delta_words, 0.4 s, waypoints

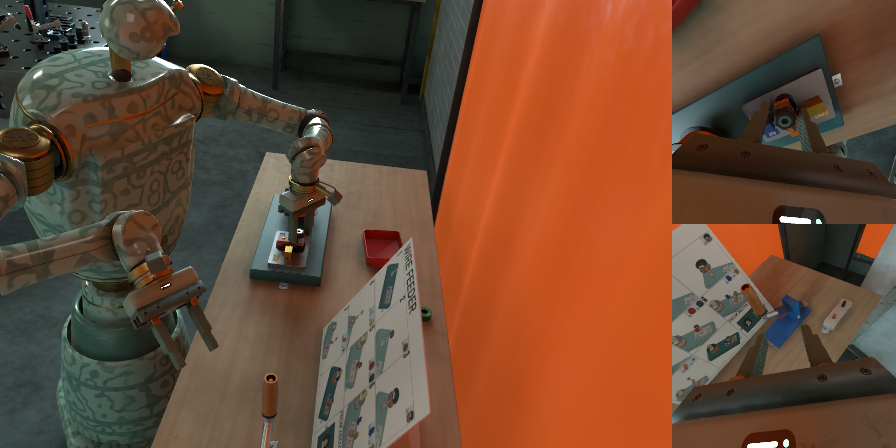R -152 669 651, 57 59 -57, -71 1 -71, 48. L -11 797 1184, 0 100 0, -68 0 -73, 40. Base. Camera 886, 5 54 84, 100 -9 0

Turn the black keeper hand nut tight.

R right 0 L left 1 ccw 49 B500500500
